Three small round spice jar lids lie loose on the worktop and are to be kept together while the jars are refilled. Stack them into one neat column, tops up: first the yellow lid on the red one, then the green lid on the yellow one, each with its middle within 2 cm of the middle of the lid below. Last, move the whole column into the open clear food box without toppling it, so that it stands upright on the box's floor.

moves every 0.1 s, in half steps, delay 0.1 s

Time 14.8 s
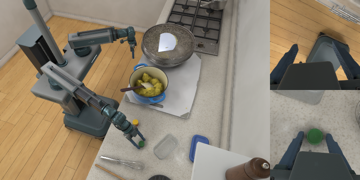C556 R498778341550580466443500418045e447728377 L485791547500600500517500401080e461728544

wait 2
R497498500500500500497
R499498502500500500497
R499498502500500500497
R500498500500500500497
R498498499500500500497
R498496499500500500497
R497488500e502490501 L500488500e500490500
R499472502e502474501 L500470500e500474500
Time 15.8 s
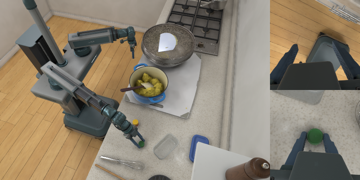C556 R498778341550580466443500418038e447728377 L485791547500600500517500401080e461728544

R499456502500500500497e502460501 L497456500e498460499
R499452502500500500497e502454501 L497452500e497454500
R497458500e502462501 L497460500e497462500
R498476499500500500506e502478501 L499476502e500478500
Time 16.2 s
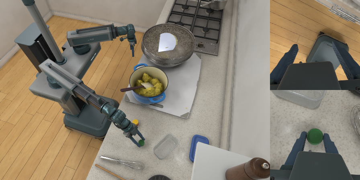C556 R498771341549580466443500418039e447721377 L485784547500600500517500401080e461721544

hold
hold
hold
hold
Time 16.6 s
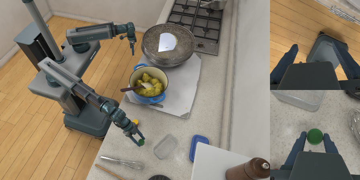C556 R498769341549580466443500418039e448718377 L485781547500600500517500401080e461718544

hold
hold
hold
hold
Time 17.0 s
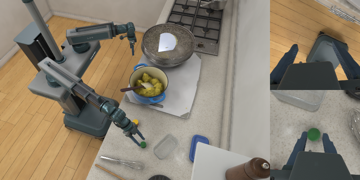C556 R498769341549580466443500418035e447718377 L485781547500600500517500401080e461718544

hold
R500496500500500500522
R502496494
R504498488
